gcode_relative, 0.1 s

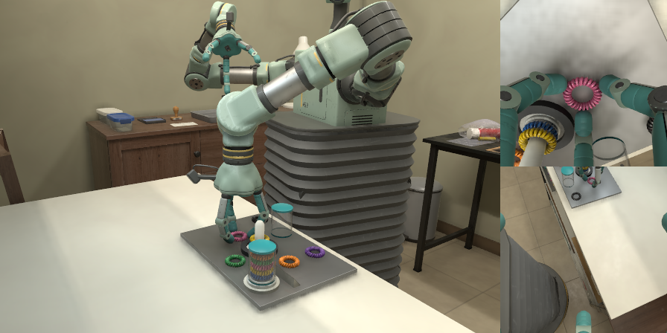R 359 -23 326, 15 75 -65, 81 -46 -35, 142, tips 0 -82 147, 71 41 147, -71 41 147. L 471 380 25, 0 0 -100, 9 -100 0, 36, tips 0 25 147, 23 -13 147, -23 -13 147. Camera 715 1102 388, -33 -90 -28, -94 35 1

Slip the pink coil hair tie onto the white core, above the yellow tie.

T2 G91 G1 X0.0 Y0.3 Z0.8 A0.0 B0.0 C0.0 S20.1
T2 M100 (index) -1.1 0.2 -0.8
